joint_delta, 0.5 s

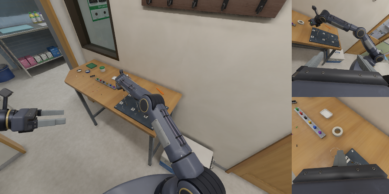R joints -15 82 4 24 -45 48 27, 812 -48 941, 61 -7 -79, 1 -99 10, 0. L joints 26 5 0 100 43 85 96, 404 231 1181, 20 -87 -45, -80 -41 44, 110. Torso joints 540. Camera 53 -20 1558, 69 -19 -70, -26 -97 0

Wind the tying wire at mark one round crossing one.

R405528393513429680673501 L500500500499500500501500
